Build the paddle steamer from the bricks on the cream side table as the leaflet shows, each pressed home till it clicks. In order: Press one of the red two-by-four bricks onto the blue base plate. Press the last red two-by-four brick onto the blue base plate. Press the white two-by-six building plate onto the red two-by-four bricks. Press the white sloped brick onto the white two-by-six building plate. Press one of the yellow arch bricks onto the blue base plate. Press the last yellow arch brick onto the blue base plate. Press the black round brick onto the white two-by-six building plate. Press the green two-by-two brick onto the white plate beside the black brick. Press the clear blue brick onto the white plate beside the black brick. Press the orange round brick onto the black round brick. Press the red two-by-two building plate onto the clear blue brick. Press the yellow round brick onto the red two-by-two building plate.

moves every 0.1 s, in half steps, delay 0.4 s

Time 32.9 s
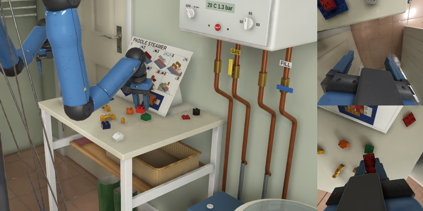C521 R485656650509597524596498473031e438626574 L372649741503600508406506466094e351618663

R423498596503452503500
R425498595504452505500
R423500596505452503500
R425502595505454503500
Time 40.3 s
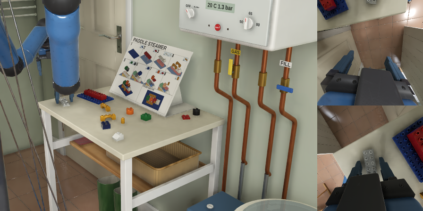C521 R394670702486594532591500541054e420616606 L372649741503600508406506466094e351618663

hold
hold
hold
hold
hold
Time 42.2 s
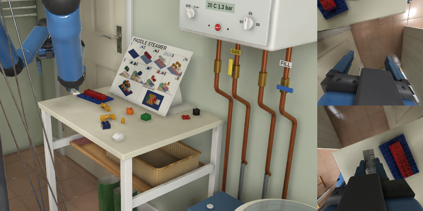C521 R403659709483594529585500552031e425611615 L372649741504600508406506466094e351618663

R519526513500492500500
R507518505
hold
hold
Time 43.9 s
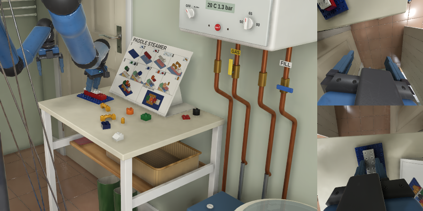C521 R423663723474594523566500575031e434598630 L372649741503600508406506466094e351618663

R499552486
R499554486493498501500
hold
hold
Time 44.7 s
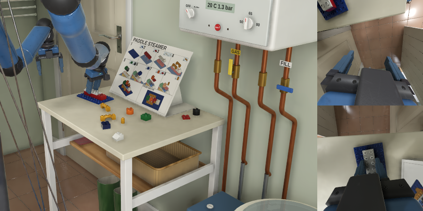C521 R423665723474593525567499575032e434597631 L372648740504600508406506466094e351617663

hold
R499500496
hold
R499502498499500498500
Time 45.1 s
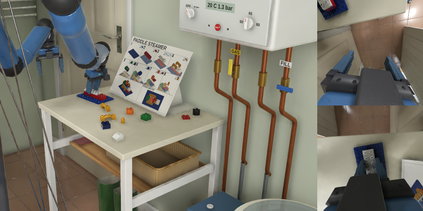C521 R423665723474593524567499575031e434598630 L372649740503600508406506466094e351618663

R500502500
hold
R502496499500500500513
R502478493499502498500
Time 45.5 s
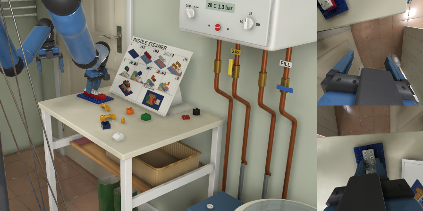C521 R423665723474594524567499575035e434598630 L372648741503600508406506466094e351618663

R506462482497506500500
R515464462497516500500
R525472439493526498500
R531478415490536498500
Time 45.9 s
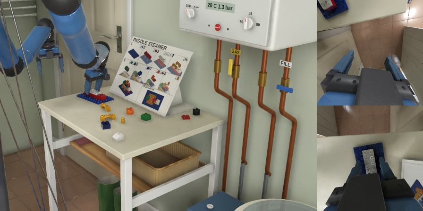C521 R423665723475594524567499575054e434598630 L372649741503600508406506466094e351618663

R537482400490542498500
R538490392490544498500
R538494389492546496500
R536496388493546498500
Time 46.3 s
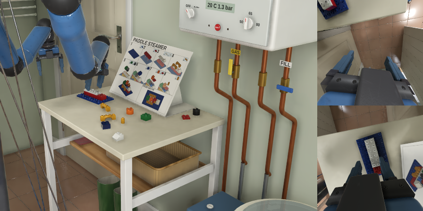C521 R427657713479595524577501564054e434606621 L372649741503600507406506466094e351618663

R536498388493546498500
R536500388495546497500
R534502387496546495500
R534502387499546496500
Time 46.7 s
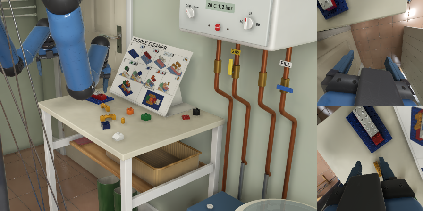C521 R436655689489597524594502534054e434619601 L372649741503600507406506466094e351617663

R534502387499548496500
R531502387500548497500
R531502387502546496500
R533502385503546495500
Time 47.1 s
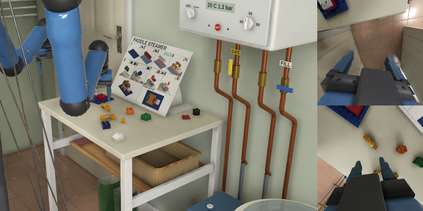C521 R443654664500597523600500499054e433626580 L372649741503600507406506466094e351617663

R533500385505546496500
R530498388506546495500
R531500389506546495500
R531504402507542496500
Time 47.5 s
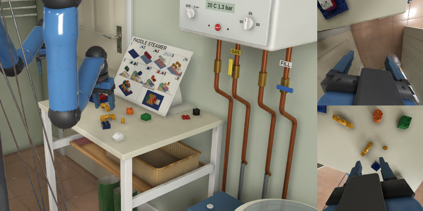C521 R451654639511597523593498464054e429627556 L372649741503600508406506466094e351617663

R528510418507536496500
R523522445505524496500
R519528469503516497500
R513518487
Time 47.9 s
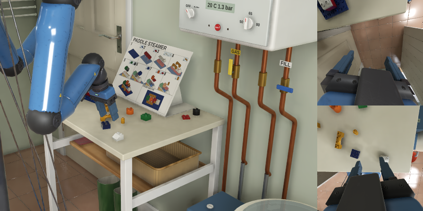C521 R458654614521595522575499434054e419621532 L372649741503600508406506466094e351618663

hold
R500500500
hold
R500502500
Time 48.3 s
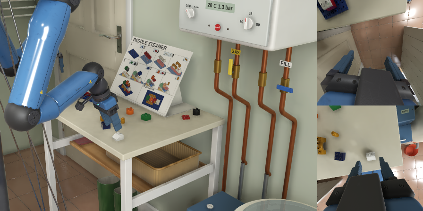C521 R463659604526594522563500422054e407615523 L372649741503600508406506466094e351618663

R503514503
R508526506
R509536508
R512538508
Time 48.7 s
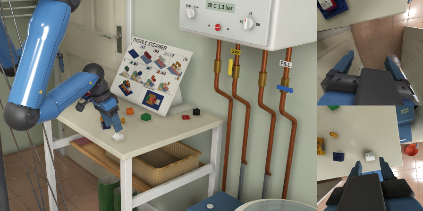C521 R463659604527594522563500422054e406614523 L372649741503600508406506466094e351618663

R509532505
R507522505
R503510503
hold
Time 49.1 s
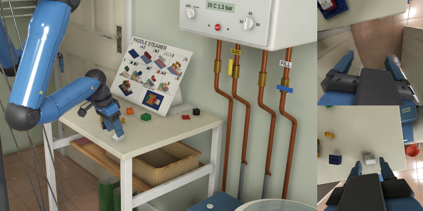C521 R464666605527594522563500422054e406615525 L372649741503600508406506466094e351618663

hold
R500500500500500500460
R500500500500500500460
R500500500500500500460
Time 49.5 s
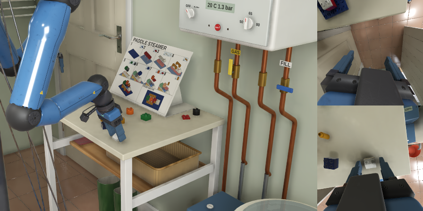C521 R466670606527594522563500422054e406616526 L372649741503600508406506466094e351618663

R500500500500500500460
R500500500500500500466
hold
hold
hold
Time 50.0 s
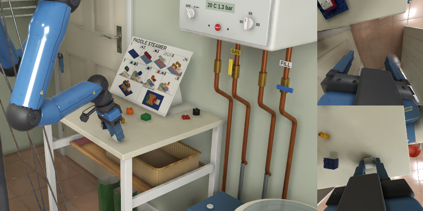C521 R466670606527594522563500422031e406616526 L372649741503600508406506466094e351618663

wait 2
R500476503500498500500
R497452513498494501500
R491448543494482502500
R484458575491466502500
R480472602490454503500
R475482618491446505500
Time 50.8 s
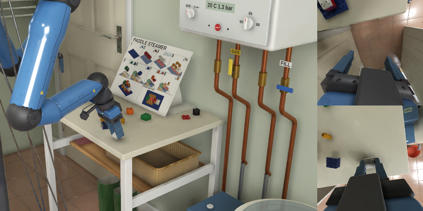C521 R466666607526594522564500423031e407616527 L372649741503600508406506466094e351618663

R472486624492444506500
R472488624495442507500
R470490622497442505500
R468492622499442506500
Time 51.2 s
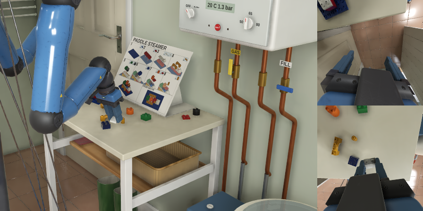C521 R462659621520595522580497440031e419623538 L372648740503600508406506466094e351618663

R468494622501442504500
R466494620502442506500
R465494622505442506500
R464496620507442505500
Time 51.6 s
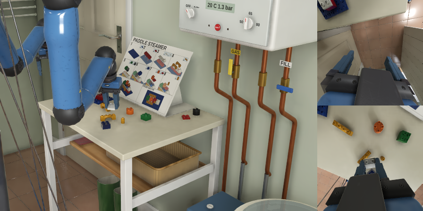C521 R455656652505597523599498485031e431627564 L372649741503600508406506466094e351618663

R461498620508442504500
R461498617511444504500
R465502606511450504500
R472508590511458504500
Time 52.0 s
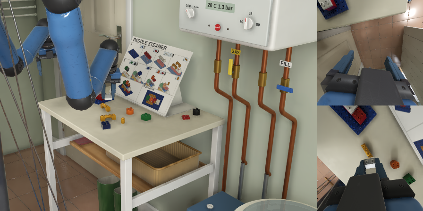C521 R447655679490597523595502530031e436624588 L372649741503600508406506466094e351618663

R481520562510470502500
R489526537506482501500
R495518517503492500500
R500506503503498500500
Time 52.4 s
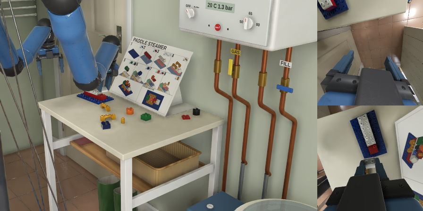C521 R439655704478595522575502566031e438614611 L372649741503600508406506466094e351618663

hold
hold
R502508499
R502514499
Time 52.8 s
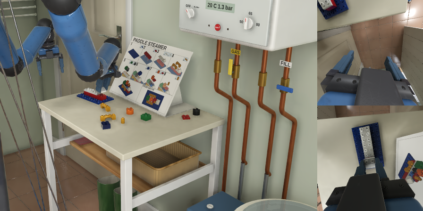C521 R436659711474594523566500575031e439608619 L372649741503600508406506466094e351618663

R500514497
R500508497
hold
R500500500
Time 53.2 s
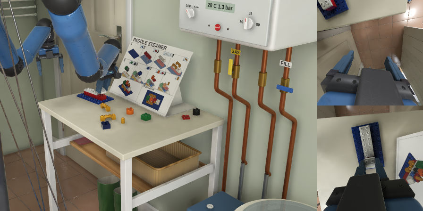C521 R437660711474594523566500575031e439608618 L372649741503600508406506466094e351618663

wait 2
R498500501
hold
R498502501
R498504501
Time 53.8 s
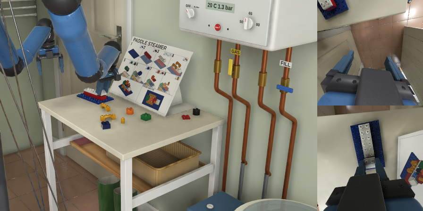C521 R437662711474594523567500575031e439608618 L372649741503600508406506466094e351618663

R499510498
R500516497
R501526494
R499532493497500500500
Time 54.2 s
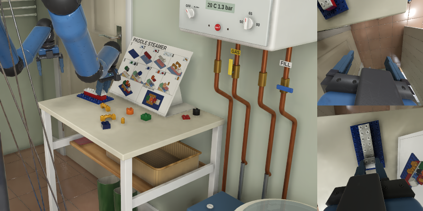C521 R436663711474594523567500575031e439608618 L372649741503600508406506466094e351618663

hold
R499532493
hold
hold
